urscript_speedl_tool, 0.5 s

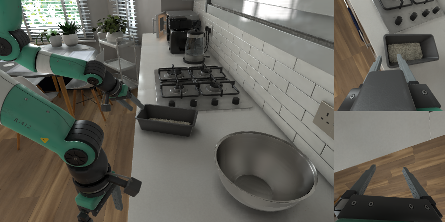R -142 473 272, 2 100 1, -33 2 -94, 80. L -135 438 736, 41 80 44, 91 -30 -30, 45. Base. Camera 1454, -1 53 85, 100 1 0

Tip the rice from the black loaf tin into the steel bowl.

speedl(in_tool([0.000, 0.000, 0.000, 0.00, 0.00, 0.00]), a=5) # right
rq_move(0) # right
speedl(in_tool([0.010, -0.006, 0.004, 0.03, 0.01, -0.07]), a=5) # left
rq_move(112) # left
set_base([0.000, 0.000, 0.000])
